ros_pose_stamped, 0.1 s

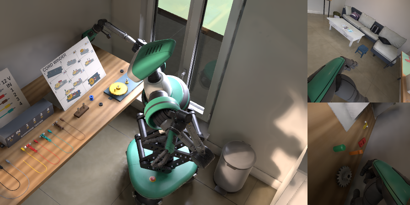R 453 -729 51, 25 -43 -87, 79 61 -8, 23, tips 16 20 106, 17 74 108, 6 44 74, -10 40 66, -21 39 60. L 221 501 349, 85 -1 -53, 8 -99 15, 96, tips 15 12 123, 21 -106 124, 4 -106 125, -13 -107 122, -28 -104 102. Base. Camera 474 1376 1613, -18 -67 -72, -98 19 8
right_pose: {position: {x: 0.4531, y: -0.7292, z: 0.0511}, orientation: {x: 0.415, y: 0.873, z: -0.145, w: 0.210}}
right_gripper: {position: 0.0234}
right_thumb: {thumb_x: 0.0164, thumb_y: 0.0204, thumb_z: 0.1063}
right_index: {index_x: 0.0165, index_y: 0.0735, index_z: 0.1077}
right_middle: {middle_x: 0.0063, middle_y: 0.0439, middle_z: 0.0738}
right_ring: {ring_x: -0.0096, ring_y: 0.0398, ring_z: 0.0660}
right_little: {little_x: -0.0214, little_y: 0.0392, little_z: 0.0596}
left_pose: {position: {x: 0.2210, y: 0.5011, z: 0.3491}, orientation: {x: 0.872, y: 0.072, z: 0.481, w: 0.046}}
left_gripper: {position: 0.0960}
left_thumb: {thumb_x: 0.0151, thumb_y: 0.0120, thumb_z: 0.1231}
left_index: {index_x: 0.0211, index_y: -0.1056, index_z: 0.1242}
left_middle: {middle_x: 0.0040, middle_y: -0.1062, middle_z: 0.1253}
left_ring: {ring_x: -0.0126, ring_y: -0.1069, ring_z: 0.1215}
left_little: {little_x: -0.0281, little_y: -0.1044, little_z: 0.1022}
base: {forward: 0.0000, left: 0.0000, turn_left: 0.000}

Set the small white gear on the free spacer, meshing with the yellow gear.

right_pose: {position: {x: 0.4532, y: -0.7293, z: 0.0367}, orientation: {x: 0.414, y: 0.873, z: -0.146, w: 0.211}}
right_gripper: {position: 0.0235}
right_thumb: {thumb_x: 0.0164, thumb_y: 0.0203, thumb_z: 0.1068}
right_index: {index_x: 0.0165, index_y: 0.0732, index_z: 0.1077}
right_middle: {middle_x: 0.0063, middle_y: 0.0440, middle_z: 0.0735}
right_ring: {ring_x: -0.0097, ring_y: 0.0398, ring_z: 0.0660}
right_little: {little_x: -0.0210, little_y: 0.0393, little_z: 0.0590}
left_pose: {position: {x: 0.2209, y: 0.5014, z: 0.3490}, orientation: {x: 0.872, y: 0.072, z: 0.481, w: 0.046}}
base: {forward: 0.0001, left: -0.0001, turn_left: 0.000}
